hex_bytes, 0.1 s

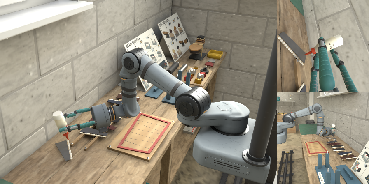R -297 745 1143, -94 14 -30, 0 -91 -41, 51. Base. Camera 855, 1 45 89, 100 -3 0

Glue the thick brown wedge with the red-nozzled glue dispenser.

7F37F37DD80E7ED7C3A1F800800800
